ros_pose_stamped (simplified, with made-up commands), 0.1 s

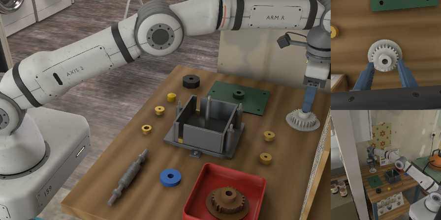R 731 300 922, 0 0 -100, 6 100 0, 44. Base. Camera 641 -534 1412, -27 78 -56, 95 33 0
pose: {position: {x: 0.7311, y: 0.2999, z: 0.9219}, orientation: {x: -0.030, y: -1.000, z: -0.002, w: 0.002}}
gripper: {position: 0.0437}
base: {forward: 0.0000, left: 0.0000, turn_left: 0.000}

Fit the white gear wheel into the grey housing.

pose: {position: {x: 0.7310, y: 0.2993, z: 0.9146}, orientation: {x: -0.029, y: -1.000, z: -0.001, w: 0.002}}
base: {forward: 0.0001, left: 0.0000, turn_left: 0.000}
